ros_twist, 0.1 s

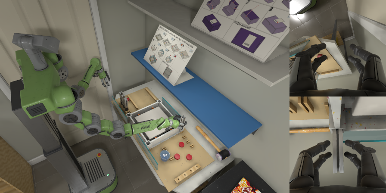R 799 -334 130, 87 0 -50, 0 100 0, 37, tips 18 -26 146, 18 26 146, -18 26 146, -18 -26 147. L 462 400 148, 24 -11 -96, 42 91 0, 60, tips 18 38 147, 18 -38 147, -18 -38 146, -18 38 147. Base. Camera 113 -908 1240, 36 61 -70, 86 -51 0

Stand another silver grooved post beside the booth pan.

right_twist: {linear: {x: -0.047, y: 0.000, z: 0.047}, angular: {x: 0.00, y: 0.00, z: 0.00}}
right_gripper: {position: 0.037}
right_thumb: {thumb_x: 0.000, thumb_y: 0.000, thumb_z: 0.000}
right_index: {index_x: 0.000, index_y: 0.000, index_z: 0.000}
right_middle: {middle_x: 0.000, middle_y: 0.000, middle_z: 0.000}
right_ring: {ring_x: 0.000, ring_y: 0.000, ring_z: 0.000}
left_twist: {linear: {x: 0.011, y: -0.046, z: 0.003}, angular: {x: -0.17, y: -0.09, z: -0.17}}
left_gripper: {position: 0.054}
left_thumb: {thumb_x: 0.000, thumb_y: -0.061, thumb_z: 0.000}
left_index: {index_x: 0.000, index_y: 0.050, index_z: -0.001}
left_middle: {middle_x: 0.000, middle_y: 0.062, middle_z: 0.000}
left_ring: {ring_x: 0.000, ring_y: -0.047, ring_z: 0.000}
cmd_vel: {linear: {x: 0.000, y: 0.000}, angular: {z: 0.00}}
